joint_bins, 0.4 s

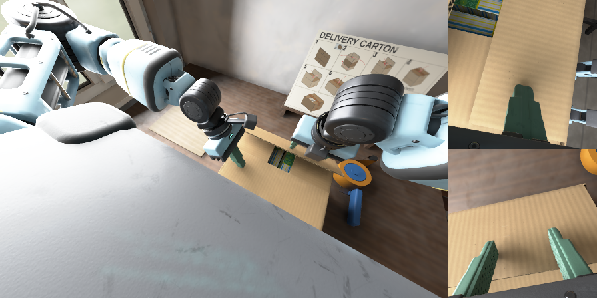R joints 110 23 -86 117 72 -95 93, 444 -47 234, 34 0 -94, 0 -100 0, 60. L joints 122 52 -113 135 90 -43 -10, 343 97 186, 1 -53 -85, -100 -1 -1, 0. Torso joints 453. Base. Head 31 57. Camera 145 35 574, 46 28 -84, 51 -86 0

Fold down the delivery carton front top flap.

110 125 127 102 152 133 106 139 128 128 128 128 128 128 128 1 128 128 128 128 128 128
